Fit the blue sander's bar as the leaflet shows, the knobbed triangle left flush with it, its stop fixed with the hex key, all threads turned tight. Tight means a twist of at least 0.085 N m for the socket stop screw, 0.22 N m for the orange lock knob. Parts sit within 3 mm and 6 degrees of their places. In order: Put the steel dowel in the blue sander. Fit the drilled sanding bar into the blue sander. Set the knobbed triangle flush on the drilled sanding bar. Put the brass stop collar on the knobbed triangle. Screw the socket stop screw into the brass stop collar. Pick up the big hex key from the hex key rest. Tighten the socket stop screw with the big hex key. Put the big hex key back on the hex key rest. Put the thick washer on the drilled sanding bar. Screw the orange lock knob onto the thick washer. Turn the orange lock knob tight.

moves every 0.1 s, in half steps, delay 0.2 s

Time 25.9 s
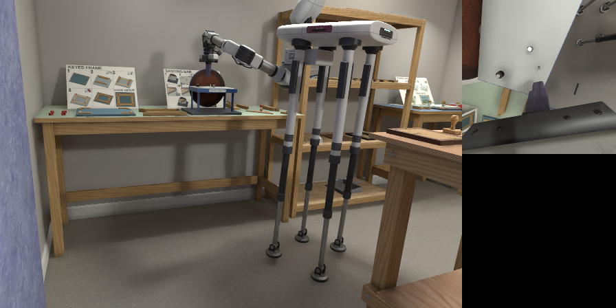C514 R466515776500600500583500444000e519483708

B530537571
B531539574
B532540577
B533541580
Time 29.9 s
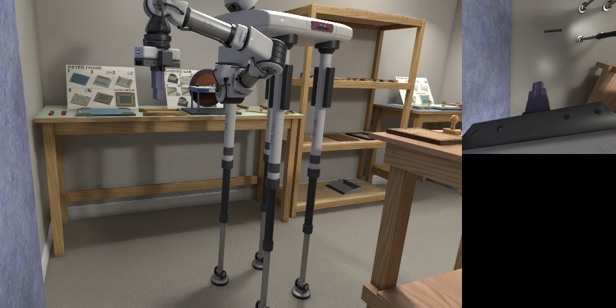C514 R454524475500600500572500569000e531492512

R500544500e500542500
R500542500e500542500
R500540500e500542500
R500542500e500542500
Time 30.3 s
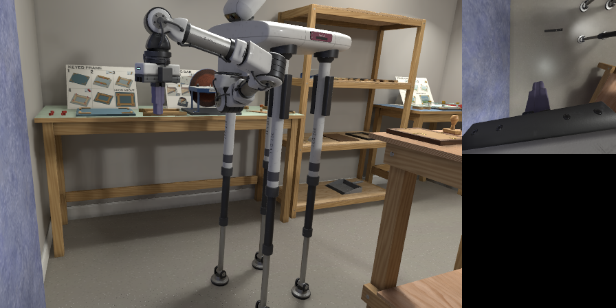C514 R454534475500600500572500569000e531501512

R500544500e500542500
R500540500e500542500
R500538500e500540500
R500540500e500540500
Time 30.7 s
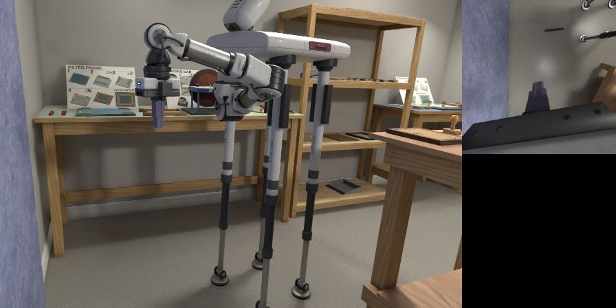C514 R454543475500600500572500569000e531510512

R500540500e500540500
R500540500e500540500
R500538500e500540500
R500540500e500540500
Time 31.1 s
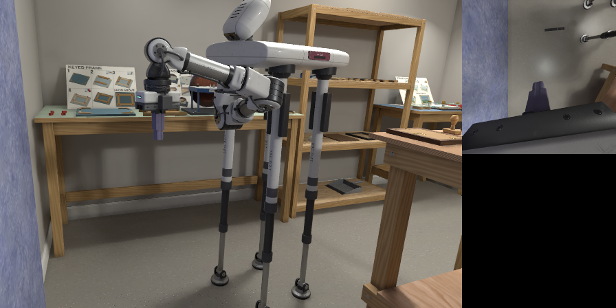C514 R454552475500600500572500569000e531519512

R500540500e500540500
R500534500e498538502
R500524500e496530502
hold
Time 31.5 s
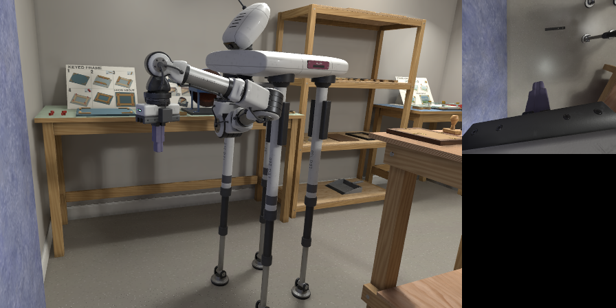C514 R454560475500600500572500569000e531528512

R500502500
hold
hold
hold
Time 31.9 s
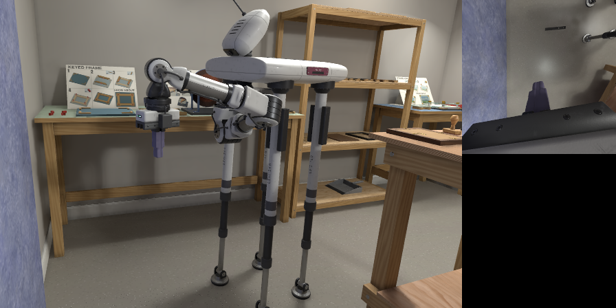C514 R454563475500600500572500569000e531531513

R501514508500496500540
R500532516500492500500
R501558526500486500500
R505580535500480500500
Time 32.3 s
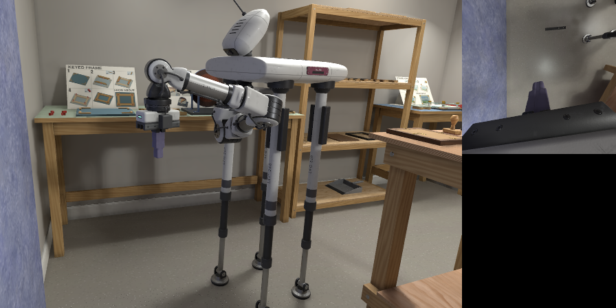C514 R454564476500600500571500570000e531532512

R506600545500476500500
R507610553500472500500
R507616555502470500500
R507616555502470500500
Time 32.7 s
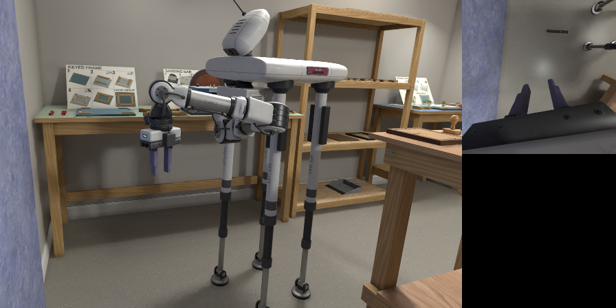C514 R455580483500600500561500579040e538538513

R505616555500470500500
R505616555500472500500
R507616555500472500500
R507616555500470500500
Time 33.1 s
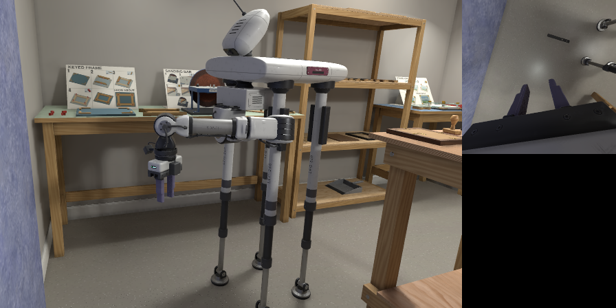C514 R456605495500600500542500591040e543547513

R507614555500470500500
R507616555500472502500e502566498
R505616555500472502500
R505616555500470500500
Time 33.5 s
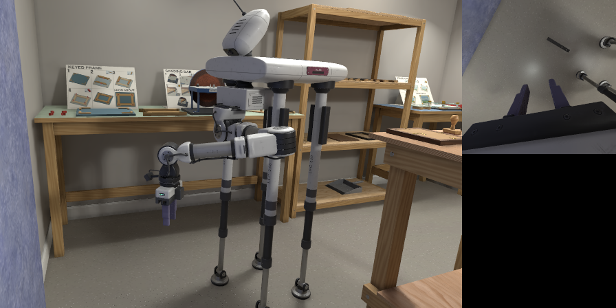C514 R457630506501600500522500598040e545557513

R507616555500470500500
R507616555500470500500
R507614555500470500500e495586512
R507614555500472500500e494590518
